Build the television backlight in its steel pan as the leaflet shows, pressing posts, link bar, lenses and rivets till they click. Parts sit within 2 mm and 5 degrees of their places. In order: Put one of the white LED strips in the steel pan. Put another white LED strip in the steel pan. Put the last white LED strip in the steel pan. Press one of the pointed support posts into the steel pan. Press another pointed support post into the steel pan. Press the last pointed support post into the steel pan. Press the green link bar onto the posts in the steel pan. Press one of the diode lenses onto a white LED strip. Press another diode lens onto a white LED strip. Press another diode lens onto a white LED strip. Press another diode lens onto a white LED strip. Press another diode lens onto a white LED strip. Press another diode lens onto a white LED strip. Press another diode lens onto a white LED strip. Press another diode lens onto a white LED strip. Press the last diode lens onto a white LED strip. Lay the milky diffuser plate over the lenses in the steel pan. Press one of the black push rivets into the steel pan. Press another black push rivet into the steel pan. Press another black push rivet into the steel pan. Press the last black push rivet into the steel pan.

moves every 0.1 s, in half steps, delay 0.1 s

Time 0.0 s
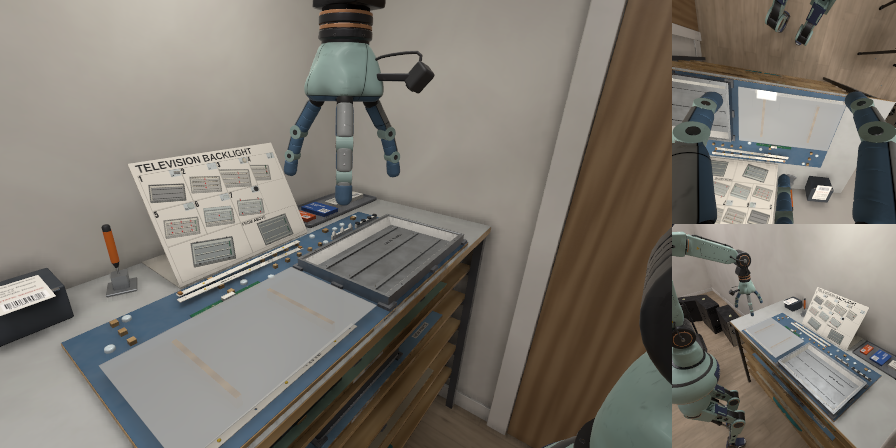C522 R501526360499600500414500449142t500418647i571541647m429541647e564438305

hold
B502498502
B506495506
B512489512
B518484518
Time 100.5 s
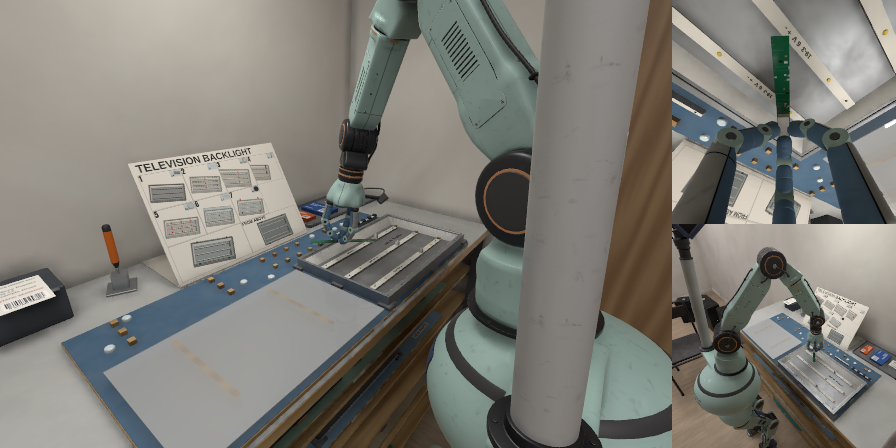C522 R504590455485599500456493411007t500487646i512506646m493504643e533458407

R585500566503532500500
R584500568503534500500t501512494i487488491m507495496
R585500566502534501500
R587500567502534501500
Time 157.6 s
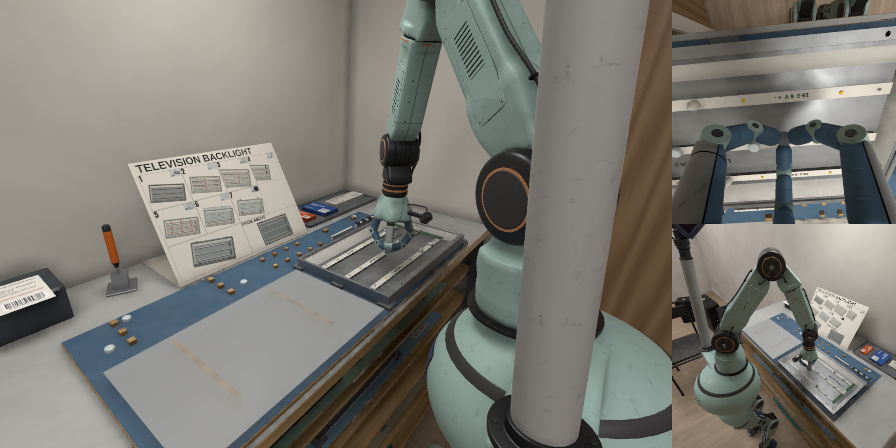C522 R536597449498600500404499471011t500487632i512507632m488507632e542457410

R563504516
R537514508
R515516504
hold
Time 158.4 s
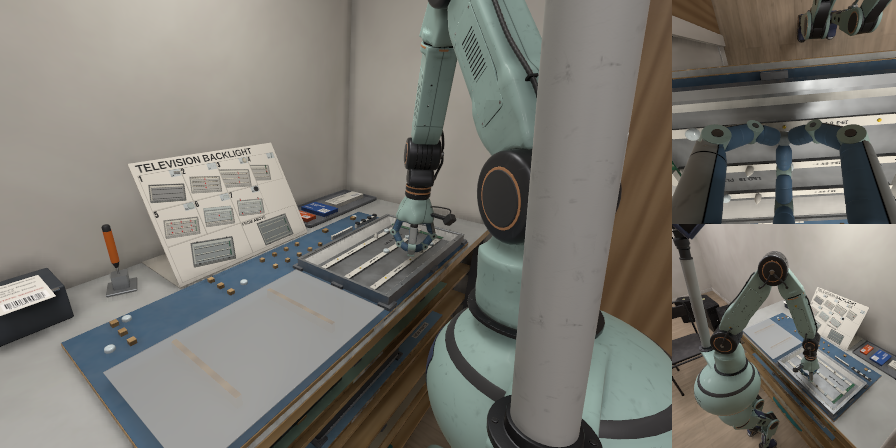C522 R548599452499600501404500471011t500487632i512507632m488507632e549458414

hold
hold
R500508500
R500516500
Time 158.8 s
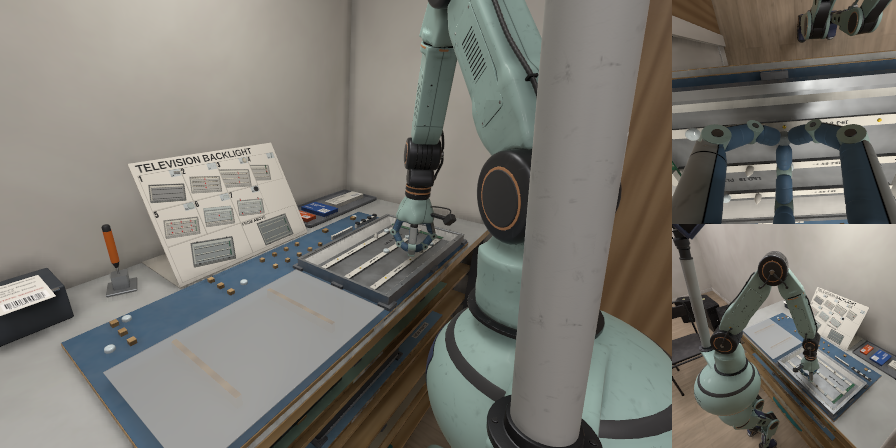C522 R548599452499600501404500471011t500487632i512507632m489507632e549458414

R500518500
R500516500
R500514500
R500512500
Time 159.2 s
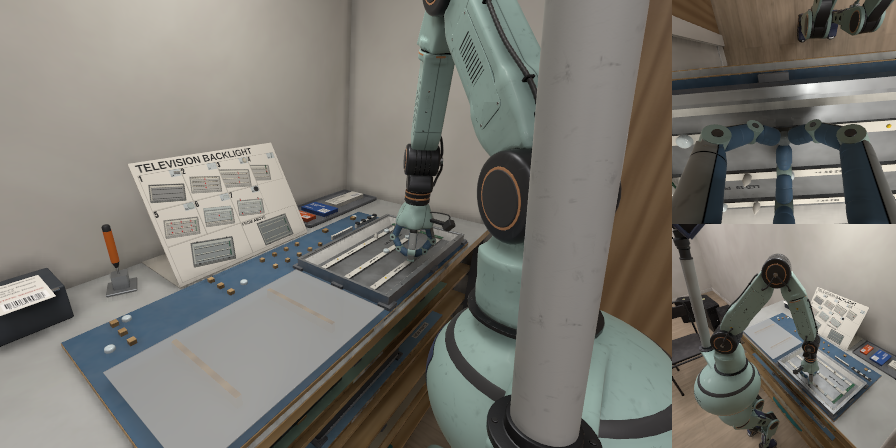C522 R548603452499600501404500471011t500487632i512507632m489507632e548461417

R500512500
R500514500
R500514500
R500516500
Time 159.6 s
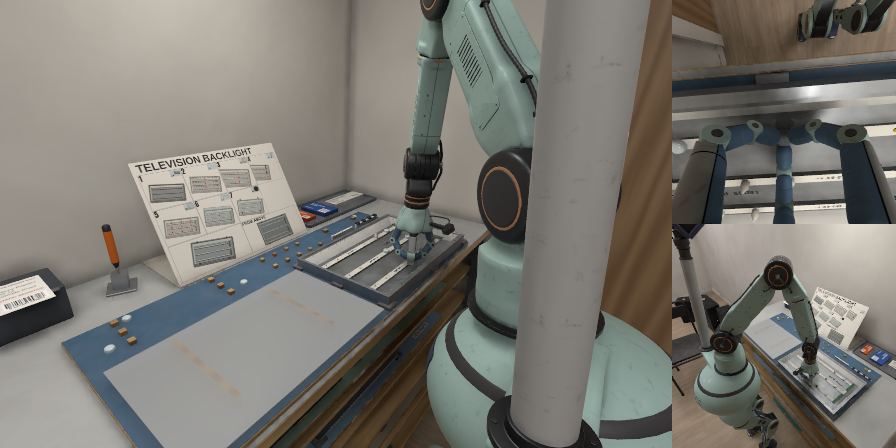C522 R548605452499600501404500471011t500487631i513507632m489507632e548462419

R500516500
hold
R500508500
R500500500
R500496500
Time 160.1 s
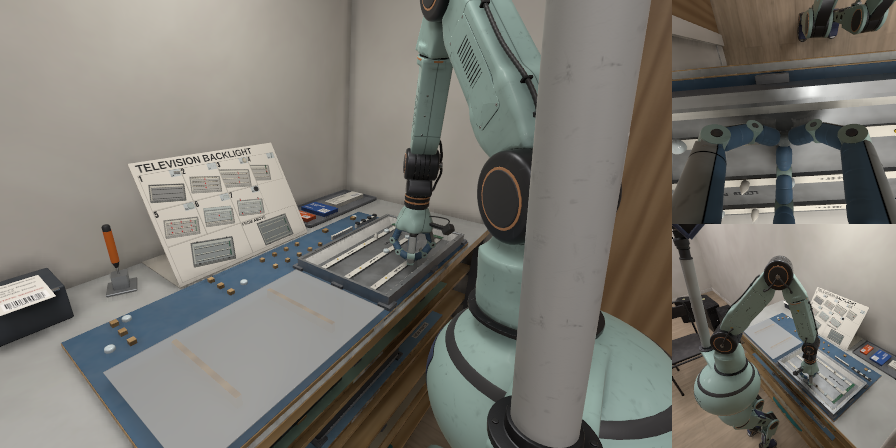C522 R548605452499600501404500471011t500487631i513507632m489507632e548462418

R500492500
hold
Ri491496493m508495493
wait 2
R500498500t500503498i496498497m504498497
Rt500501500i500500501m501500500
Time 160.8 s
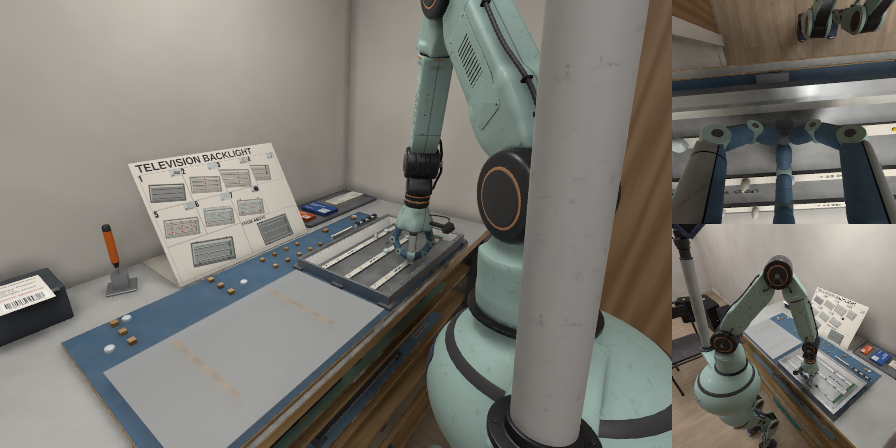C522 R548604452499600501404500471011t500487632i512507632m489506633e548462418

R500500500t500498500i502501500m498501500
R500498500t500495500i504502500m496502500
R500486500
R494472498m497502500
R473466492500498500500i501501500
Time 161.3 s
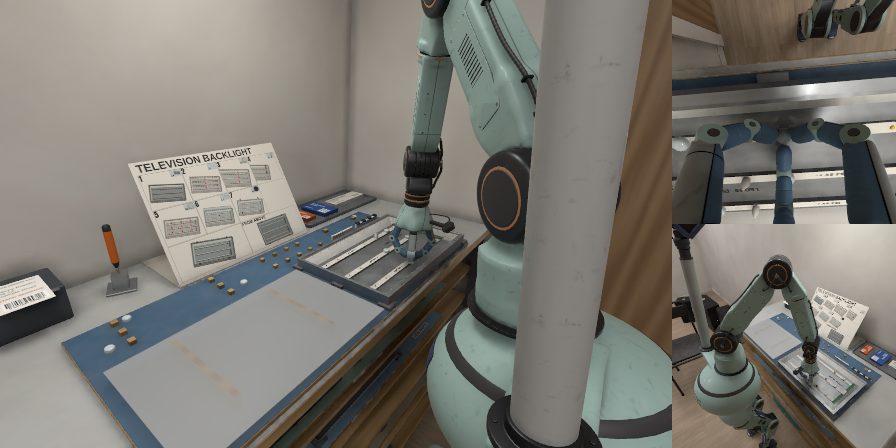C522 R548603452499600501404500471018t500483632i515508633m486508633e548461417

R448470485500494500500
R425482480500492500500
R410494476500492500500
R403500475500490500500t500500501
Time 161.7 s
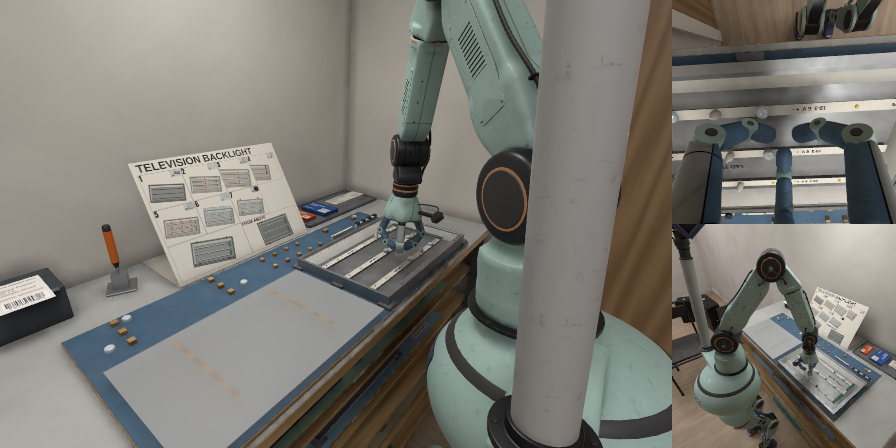C522 R537597449500600501405500468021t500482632i516509633m484509633e544457410

R401500474500490500500
R400500473499490502500
R401500474499490502500
R404500474499490502500
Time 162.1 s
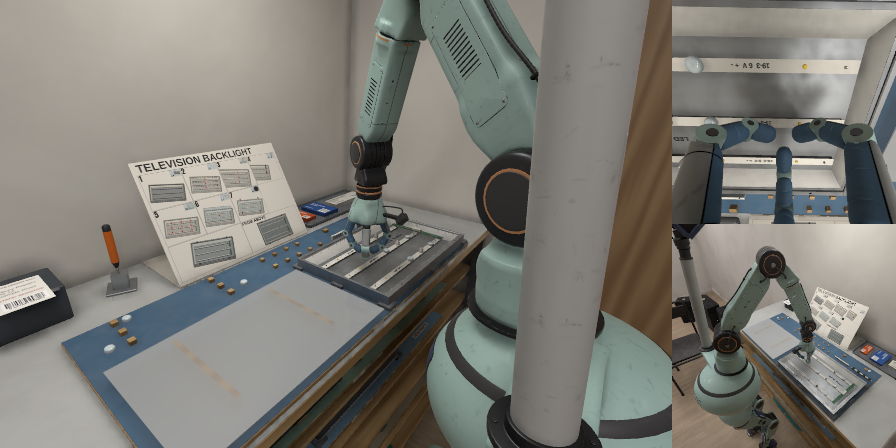C522 R515597443500600501408500461021t500482633i516509633m484509633e533457406

R402500472499490502500
R401500471499490502500
R401500474500490503500
R401500474502490501500
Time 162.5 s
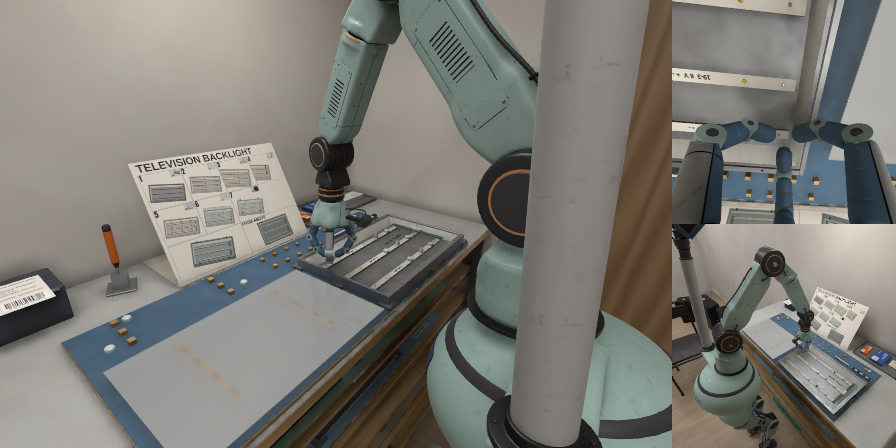C522 R494597437500600501411500454021t500482633i516509633m484509633e523460402

R404500474500490500500
R402500472499490502500
R401500474499492502500
R404500474499492502500
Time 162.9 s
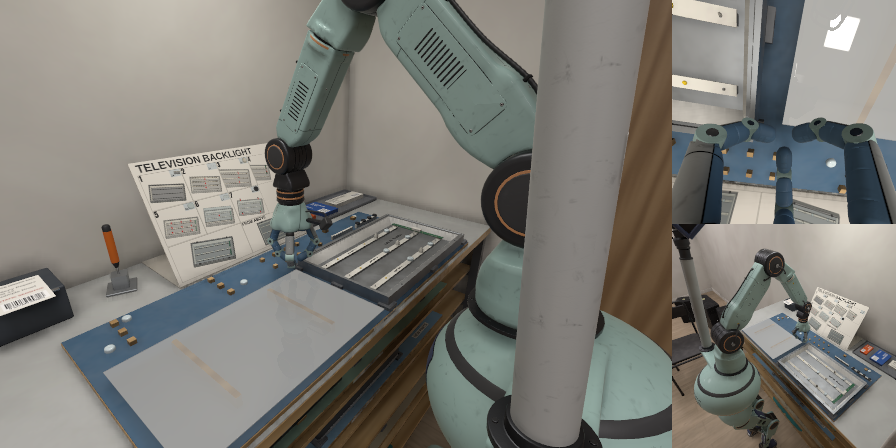C522 R472597431500600501415500447021t500482633i516509633m484509633e513464398

R404502474499490502500
R416508478500490503500
R435516483502494501500
R465522490
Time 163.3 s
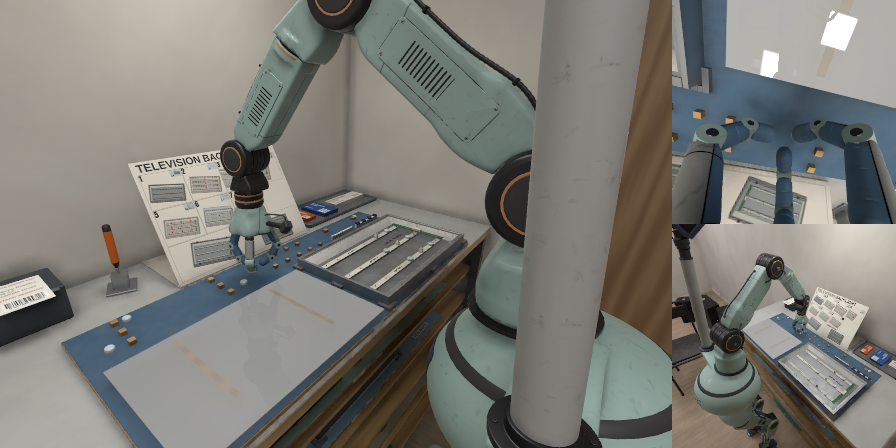C522 R451597425499600501419500442021t500482633i516509633m484509633e503471395

R487524497499498502500
R497514500
R502506501
hold
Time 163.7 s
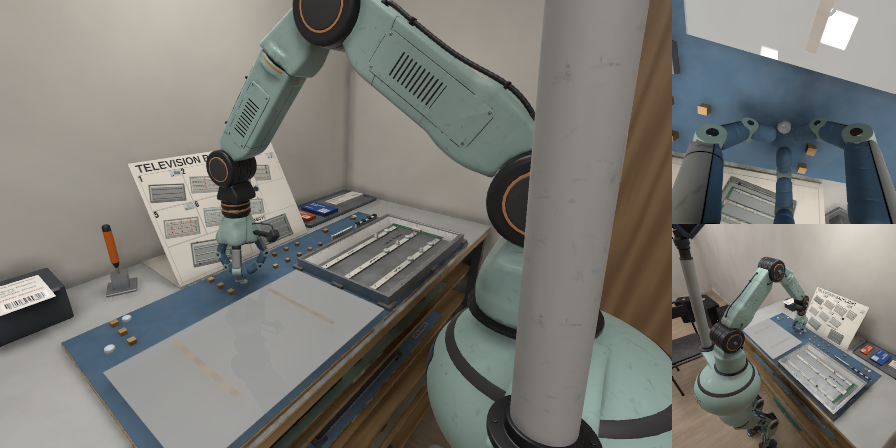C522 R446602424499600500420500440021t500482633i516509633m484509633e500476396

hold
hold
R501510498
R501520498
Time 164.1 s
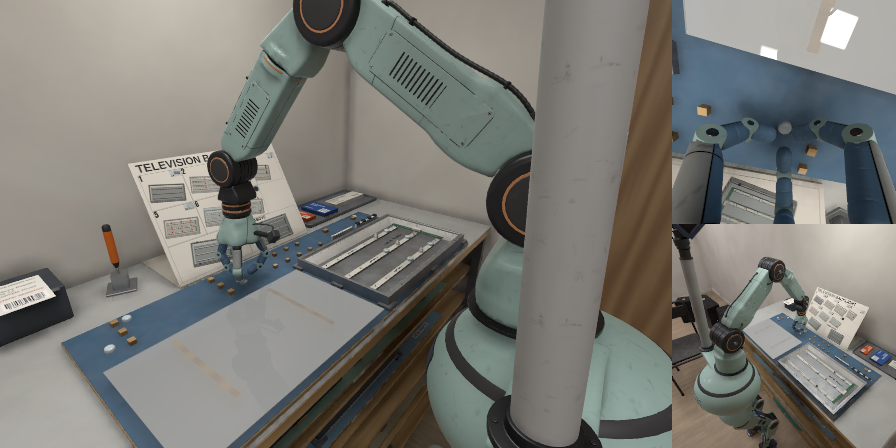C522 R447602424499600500420499440021t500482633i516509633m484509633e500476396

R501524498
R503522500
R503514500
hold
